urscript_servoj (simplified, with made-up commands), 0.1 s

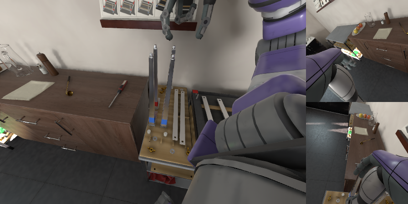R joints 137 93 -48 115 126 -107 34, 280 -323 467, -19 29 -94, 96 23 -12, 54, tips 15 12 124, 24 80 126, 6 82 125, -10 40 66. L joints 28 125 36 76 118 -89 8, 435 407 580, 0 0 -100, -100 0 0, 96, tips 15 12 123, 21 -106 124, 4 -106 125, -13 -107 122. Torso joints 383. Base. Head -50 45. Camera 153 -62 521, 45 -54 -71, -77 -64 0
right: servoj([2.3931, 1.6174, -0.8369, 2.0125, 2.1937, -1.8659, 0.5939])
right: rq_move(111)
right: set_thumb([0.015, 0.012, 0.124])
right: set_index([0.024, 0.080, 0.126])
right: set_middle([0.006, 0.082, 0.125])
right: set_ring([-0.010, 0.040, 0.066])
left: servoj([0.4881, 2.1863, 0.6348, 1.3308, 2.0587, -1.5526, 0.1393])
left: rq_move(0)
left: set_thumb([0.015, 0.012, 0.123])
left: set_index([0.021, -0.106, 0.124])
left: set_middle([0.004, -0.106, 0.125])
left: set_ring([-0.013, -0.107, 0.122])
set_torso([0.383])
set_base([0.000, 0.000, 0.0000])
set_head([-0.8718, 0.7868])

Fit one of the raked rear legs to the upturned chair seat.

right: servoj([2.3795, 1.7877, -0.9900, 1.9273, 2.2393, -1.8797, 0.3696])
right: rq_move(136)
right: set_thumb([0.016, 0.022, 0.123])
right: set_index([0.023, 0.076, 0.125])
right: set_middle([0.006, 0.077, 0.124])
right: set_ring([-0.010, 0.040, 0.065])
left: servoj([0.4873, 2.1879, 0.6350, 1.3300, 2.0585, -1.5525, 0.1391])
